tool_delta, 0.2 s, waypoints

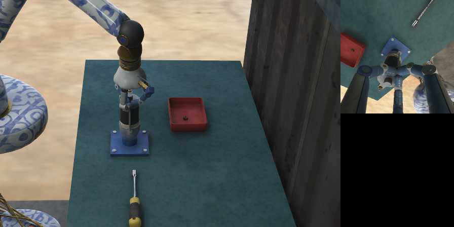R -77 935 1386, 0 99 13, -98 2 -18, 5, tips 0 -10 132, 10 4 132, -8 8 133. Base. Camera 1113, 3 57 82, 100 -4 0

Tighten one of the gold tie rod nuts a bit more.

R499500502500500500502t500498500i501501500m499501500 B500500500
